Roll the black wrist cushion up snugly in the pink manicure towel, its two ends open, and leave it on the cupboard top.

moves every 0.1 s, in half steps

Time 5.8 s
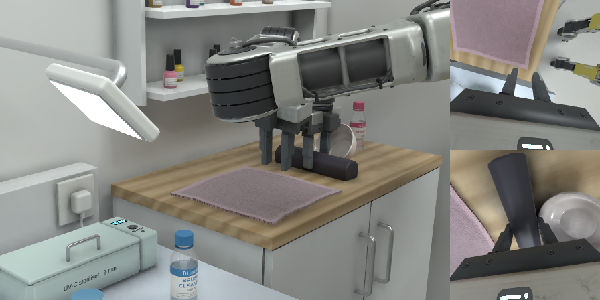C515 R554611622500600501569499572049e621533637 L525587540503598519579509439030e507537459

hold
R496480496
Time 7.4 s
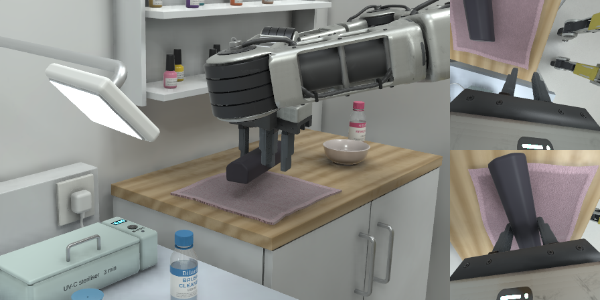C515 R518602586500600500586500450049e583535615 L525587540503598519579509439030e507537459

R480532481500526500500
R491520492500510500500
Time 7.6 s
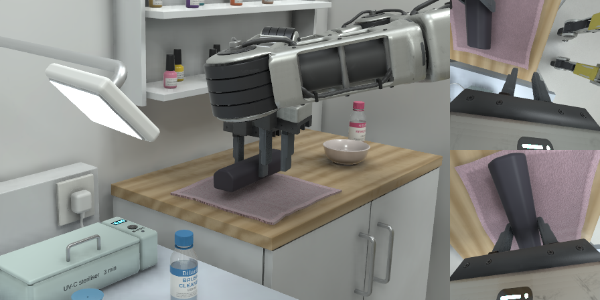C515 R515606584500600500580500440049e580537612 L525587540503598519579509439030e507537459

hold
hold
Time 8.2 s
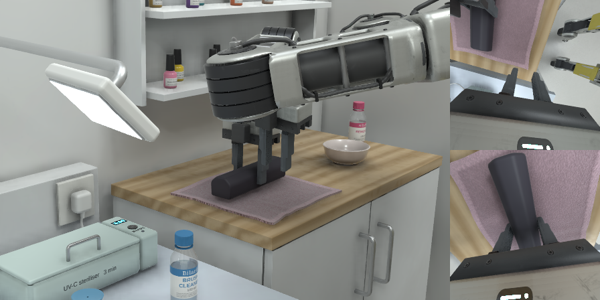C515 R515609583500600500579500439049e580538611 L525587540503598519579509439030e507537459

R500512497500500500523
hold
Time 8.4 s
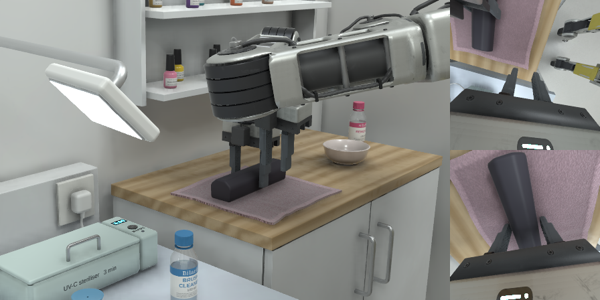C515 R515610583500600500579500439071e580539611 L525587540503598519579509439030e507537459

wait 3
R500500500
hold
hold
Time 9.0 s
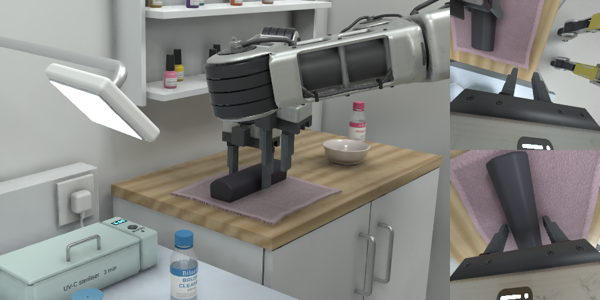C515 R515610583500600500579500439072e580539611 L525587540503598519579509439030e507537459

R506470500 L500506503
R516442498 L502516504
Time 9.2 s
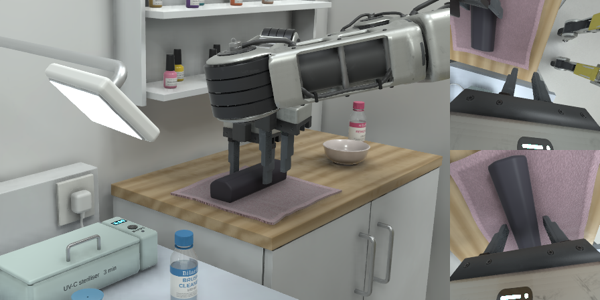C515 R516605583500600500579500439072e580538612 L525588540503598519579509439030e507537460

R537432499 L504524507
R558436500499500501494 L505528510
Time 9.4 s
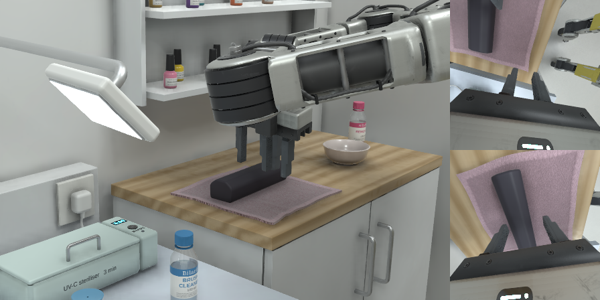C515 R521598583499600500579501439072e583534615 L525591541503598519579509439030e507538460

R575454499497500506500 L503528511
R588474497495500509478 L502528510
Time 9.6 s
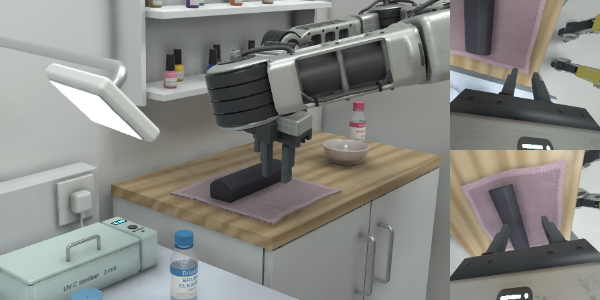C515 R529594582496600499579502439052e589531622 L526594542503598519579509439030e507540462

R592494496493500510500 L503530508
R592510496493500513483 L505530510
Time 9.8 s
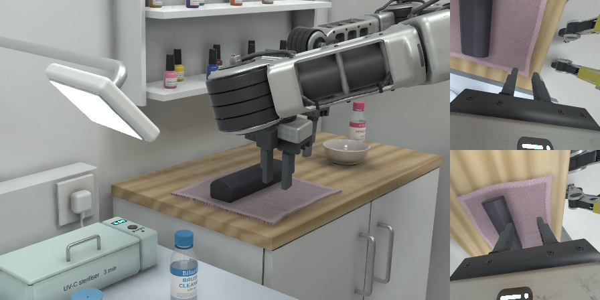C515 R539593582491600496579505439034e598531628 L526598543503598519579509439030e507541462

R589526496495500511500 L503528511
R581536496493500510500 L503526511
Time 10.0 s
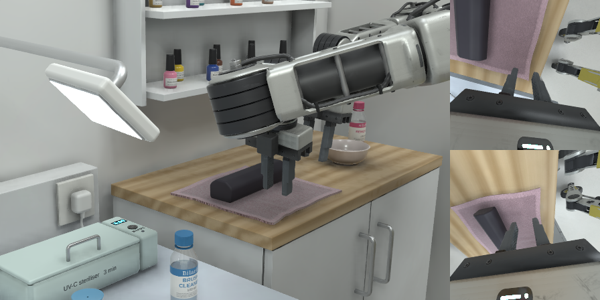C515 R549597582487599494579507439031e607533633 L526601545503598519579509439030e508543464

R558542497495498509500 L502522507
R535542498496498507500 L502516504
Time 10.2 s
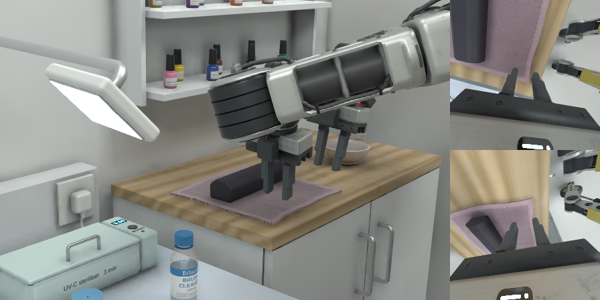C515 R555601581483598492579509440031e614535635 L527603545503598519579509439030e508544465

R516528498e517504505 L501510501
R506510500e504500501
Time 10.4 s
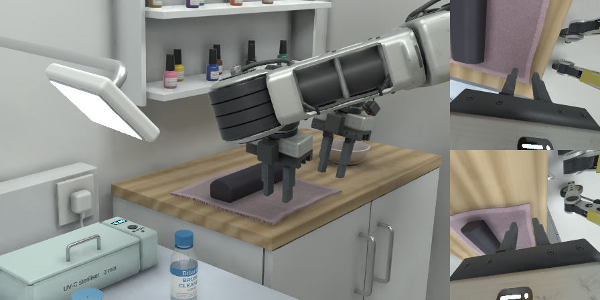C515 R556604581482598492579509440031e616536635 L527604545503598519579509439030e508545465

R500500500e500500500 L500500500
hold
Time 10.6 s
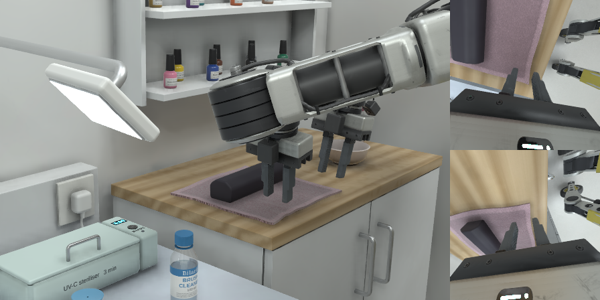C515 R556604581482598492579509440031e617536635 L527604545503598519579509439030e508545465

R499502499 L499502499
R496518493 L496516493
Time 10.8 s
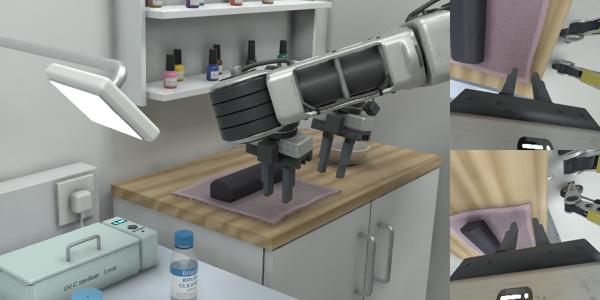C515 R556604581482598492579509440031e616536635 L526604545503598519579509439030e508545465

R493534487500502500500 L493532487
R494536492 L495536490500502500500
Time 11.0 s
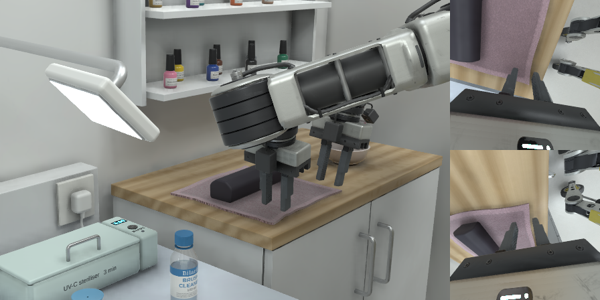C515 R555608579483598492579509439031e615539634 L526608544503598519579509439030e509546464

R497530497 L498532496
R500522500 L499524499
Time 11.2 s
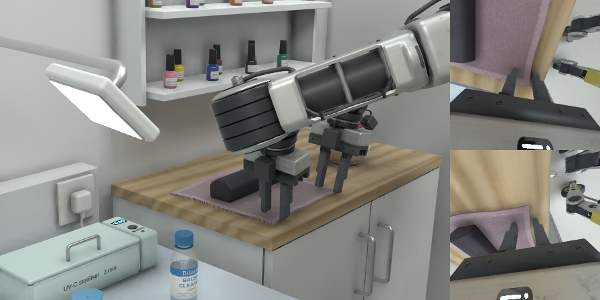C515 R555611579482598492579509439031e614540634 L526612544504598519579509439030e509548463

R500516500500500500490 L499516501500500500491
R496508502 L497508503
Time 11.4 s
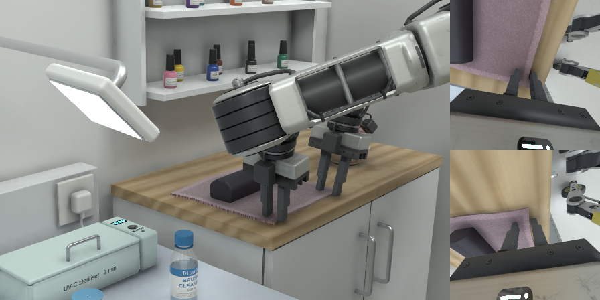C515 R554613579482598492579509439021e614541633 L525613544504598519579509439021e510549463

R493504504500500500485 L493502504500500500490e497494506
R492500506 L492500506
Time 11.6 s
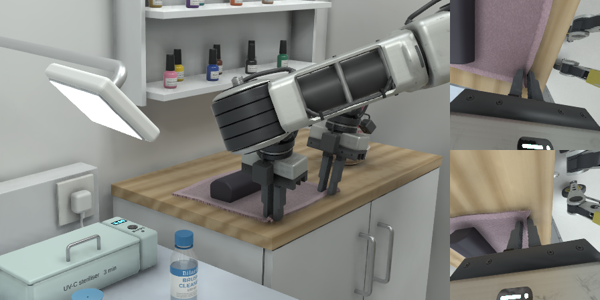C515 R554613580482598492579509439012e614541633 L525613544504598519579509439011e510548464

R492500509500500500495 L492502506500500500496
R492502509 L492502506
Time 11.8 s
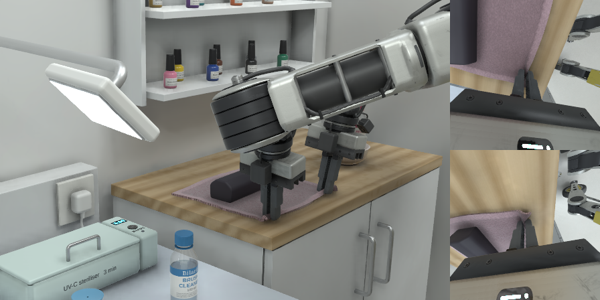C515 R553613581482598492579509439005e614541633 L524613545504598519579509439006e509548464

R492502506 L492500506
hold
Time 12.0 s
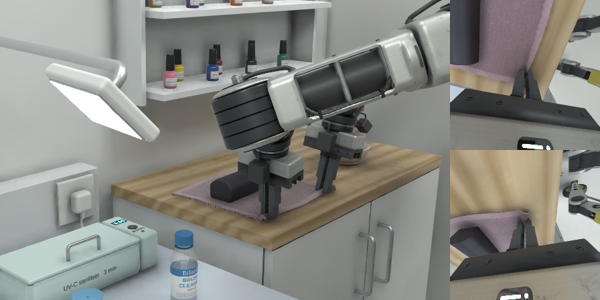C515 R552613581482598492579509439005e613541633 L523613545504598519579509439006e509548465

L497502503
hold
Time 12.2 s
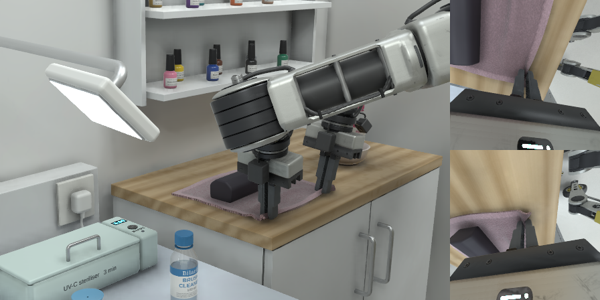C515 R552613581482598492579509439005e613541633 L523613546504598519579509439006e509548465

hold
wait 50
R497482503499500499500 L499484501499500499500
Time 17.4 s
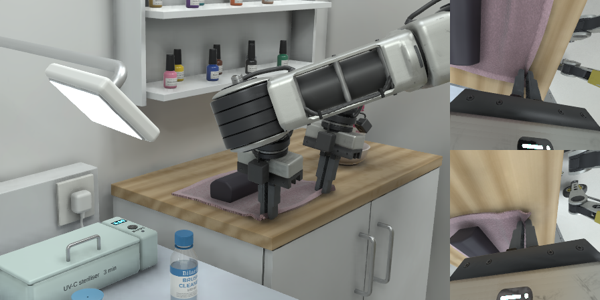C515 R552613581482598492579509439005e613541633 L523613546504598519579509439006e509548465

R495460506497500497500 L493462504498500496500
R483440512496500496500 L483442512497500494500
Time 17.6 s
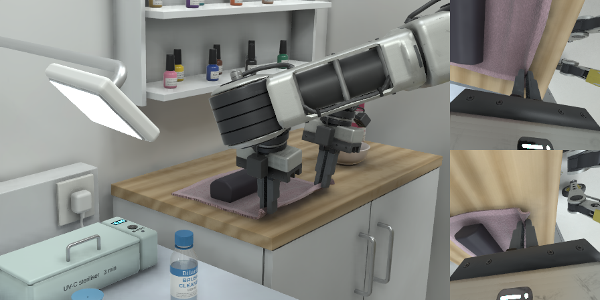C515 R551609582483598491579508439005e614539634 L522609546505598518579507439006e509546465

R474428519496500493500 L474432519494500495500
R459428532494500492500 L463432531493500493500
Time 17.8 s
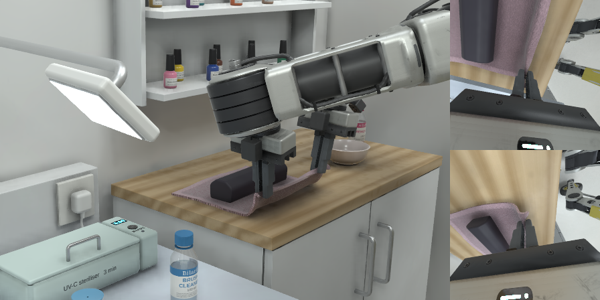C515 R549601584486598489579505439005e613535634 L520602548507598516579504439006e507542468

R447436541494500492500e477466498 L452440540494500492500
R438454549493500490500e467474491 L439456547494500492500
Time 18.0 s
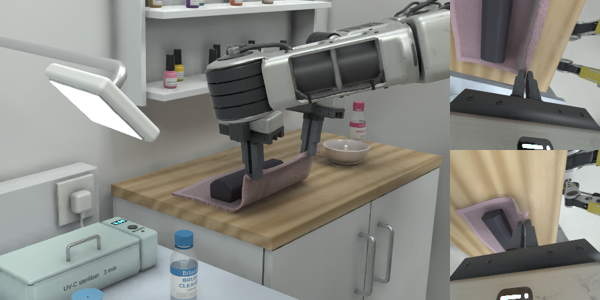C515 R543594589489598487579501439005e610532634 L514595552510599514579500439006e507539473

R431472553493500490500e457484484 L434472550493500490500
R432494552493500490500 L436494550493500490500
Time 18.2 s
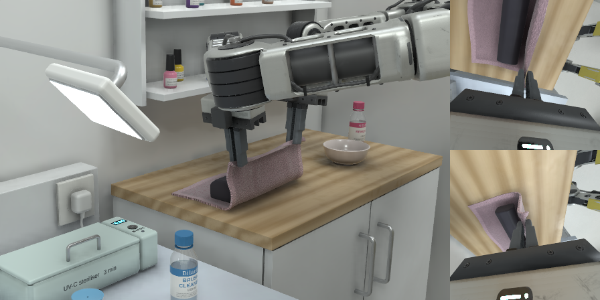C515 R535590594493598484579496439005e605530632 L507591558514598511579496439006e507537480

R436512550494500492500 L441512546493500493500
R441534546494500495500 L443528543494498495500
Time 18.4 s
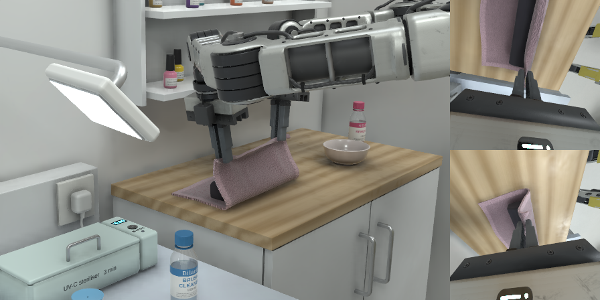C515 R528591600496598481579491439005e600531629 L501592563518598508578491439006e509537489

R447548541496500496500 L452540537496498496500
R465542528 L467538524497500497500
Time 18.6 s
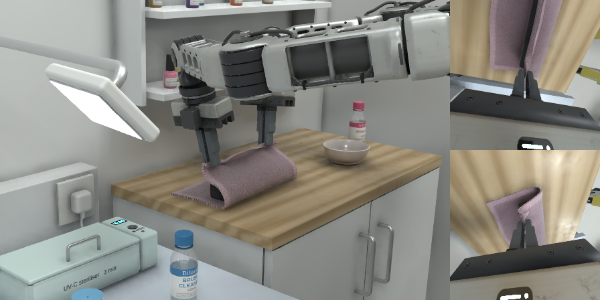C515 R522596604498598479579488439005e594533626 L495596567520598507579488439006e512537497

R485528513500500500513 L482528510500500500512
R495512506 L493514502
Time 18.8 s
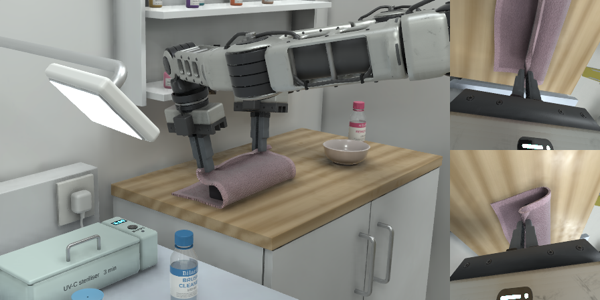C515 R520599606499598478579488440013e592535624 L493599569521598506578487439016e514538501

R499504501
hold
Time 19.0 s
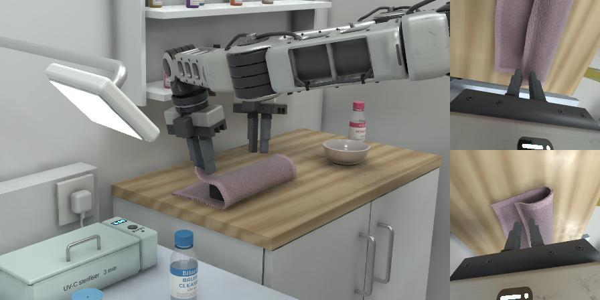C515 R520600606499598479579488440018e592535624 L493600569520598506578488439018e514538501

R499502501501500501520 L497502503500500503520
R488504510506500505500 L488504510504500507500
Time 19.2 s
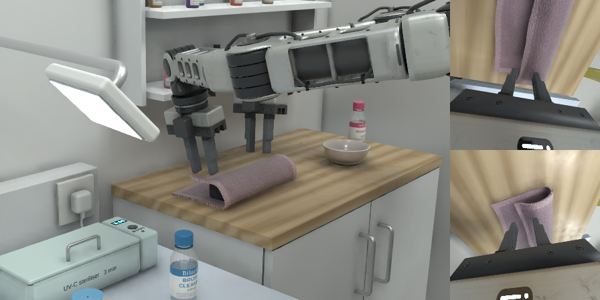C515 R520600606498598479579489439038e592535624 L493600569520598506579488439038e514538501

R477506519509500511508 L477504519509500511508
R472502521510500512500 L472502521510500512500
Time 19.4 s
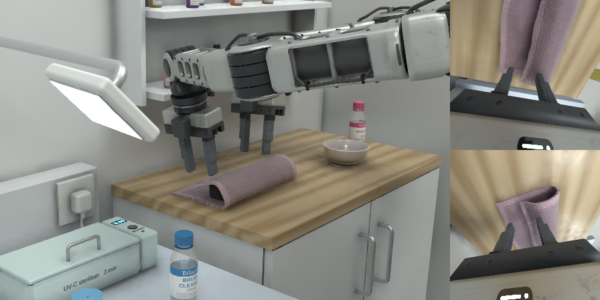C515 R518601608494598482579494439046e592535623 L490601571516598510579493439046e514538501

R476494516509502511512 L477494519510500512512
R490480505510502512500 L492480509510500512500
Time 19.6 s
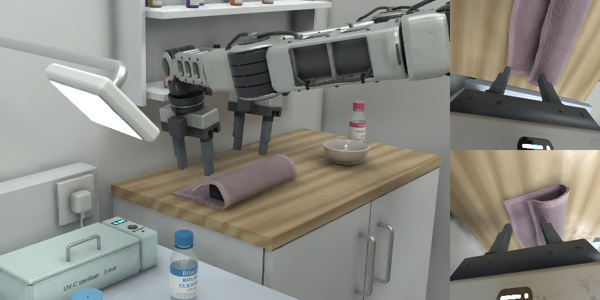C515 R515601610490598486579499439058e592535623 L488600573511598513579499439058e514538502

R505464494512500514518 L510468495510500515518
R532472481515500517500 L532474483513500518500
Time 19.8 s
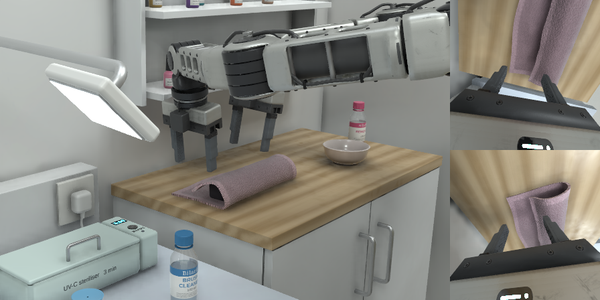C515 R516597609485598490579506439076e595533626 L489597573505598517579506439076e511537496

R550486473516500521500 L549486477515500519500
R557498469516500521518 L554498474516500521518
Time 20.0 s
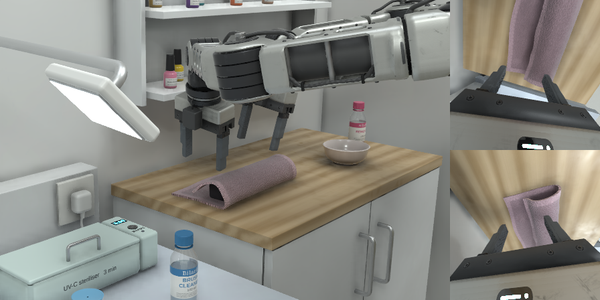C515 R521595606477597497578516440076e602531630 L493595570498597523578516440076e508537487

R549514466518500525500 L552514474521500525500
R536522468516500524500 L540522478519500521500
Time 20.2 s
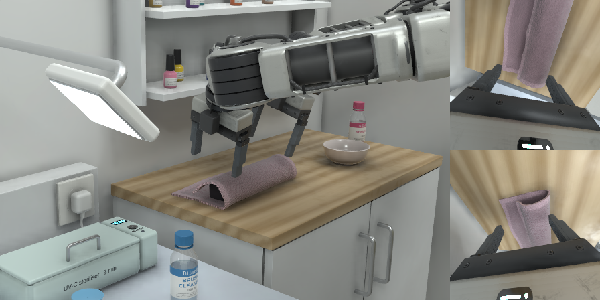C515 R526596603468595503576528441094e608532633 L499596567488595530576528441094e507538479

R518512481509500511500 L522512488510500510500
R504504496503500503500 L507502498
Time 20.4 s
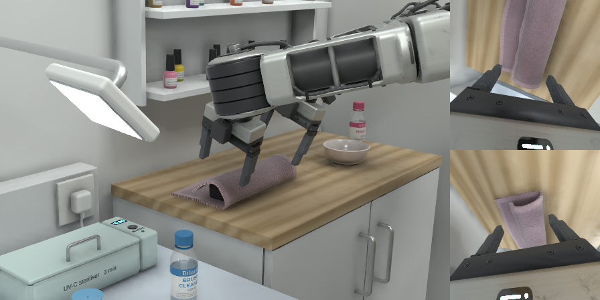C515 R529598600463592507574534442094e610533634 L502598566484592535575534443094e507540475

L501502501500502500500
hold
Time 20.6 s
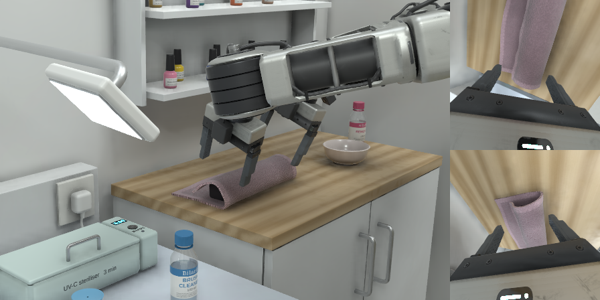C515 R529598600462592507574535442094e610533634 L502598566484592535574535443094e507540475

hold
R504522493498500493500 L507510498506498514503
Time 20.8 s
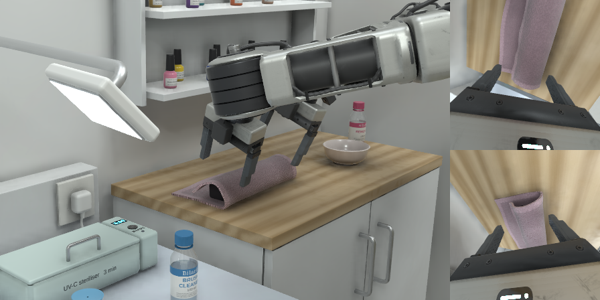C515 R529598600462592507574535442094e610533634 L502598566484592535574534442094e507540475

R507544487498502487496 L513520495512496528504
R504552490498502490500 L514522494519498532500
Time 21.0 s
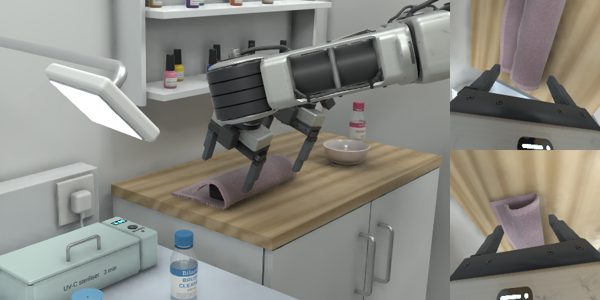C515 R529603599467594507575531442094e607535632 L503600565474589538571545445098e507542473

R499546499500500497474 L510516493521500531500
R492532506 L510510493522500529500
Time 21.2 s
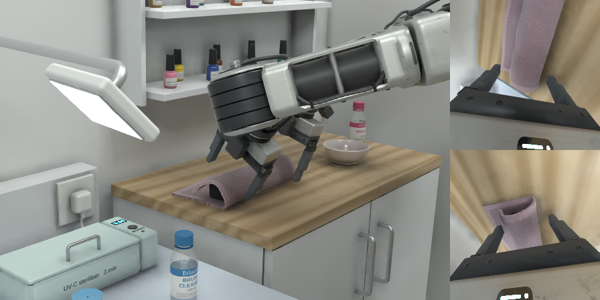C515 R529608599468595507576529441094e606537631 L505602565464582545565557449098e508545470

R486518512 L507504496521500528500
R489508509 L504502498513500518500
